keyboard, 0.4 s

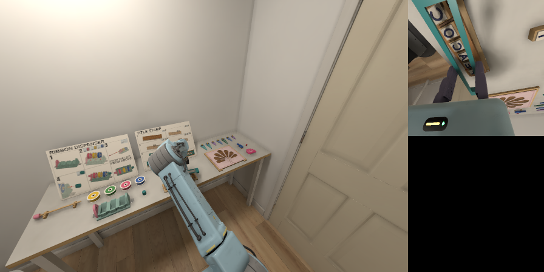R -140 659 671, 0 100 0, -32 0 95, 35. Camera 730, 0 50 86, 100 0 0

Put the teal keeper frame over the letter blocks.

> a22 f7 s16 q8 x10
